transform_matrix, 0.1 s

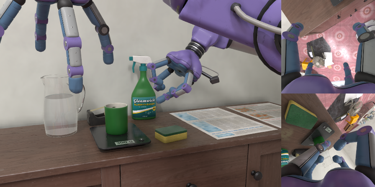R 588 -332 148, 53 39 -76, 61 45 65, 15, tips 0 0 179, 34 0 132, 0 34 132, -34 0 132. L 731 35 294, 18 -20 -96, -70 -72 2, 195, tips 0 110 179, 110 0 179, 0 -110 179, -110 0 179. Camera 463 487 327, 22 -96 -19, -97 -22 -1
right matrix: -0.597 0.606 0.525 0.588 0.802 0.451 0.391 -0.332 0.000 0.655 -0.756 0.148; gripper: 0.015; thumb: 0.000 0.000 0.179; index: 0.034 0.000 0.132; middle: 0.000 0.034 0.132; ring: -0.034 0.000 0.132
left matrix: 0.695 -0.696 0.179 0.731 -0.666 -0.718 -0.203 0.035 0.270 0.022 -0.963 0.294; gripper: 0.195; thumb: 0.000 0.110 0.179; index: 0.110 0.000 0.179; middle: 0.000 -0.110 0.179; ring: -0.110 0.000 0.179

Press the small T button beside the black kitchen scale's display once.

right matrix: -0.601 0.604 0.523 0.578 0.799 0.450 0.399 -0.339 0.006 0.657 -0.754 0.160; thumb: 0.000 -0.001 0.179
left matrix: 0.695 -0.696 0.179 0.731 -0.667 -0.718 -0.201 0.035 0.268 0.021 -0.963 0.293
